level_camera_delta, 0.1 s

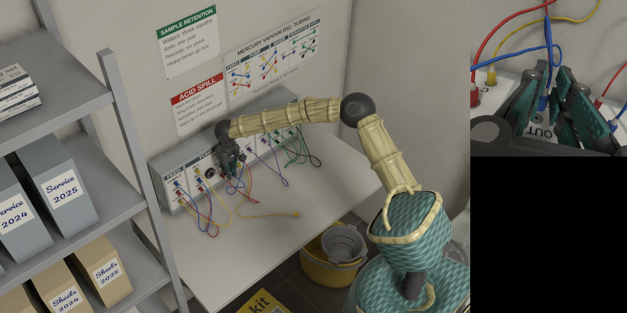R -126 1411 1324, -3 100 5, -78 0 -62, 13. Base. Camera 1539, -5 71 71, 100 7 0

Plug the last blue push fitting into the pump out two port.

R499500501500500500487 B500500500
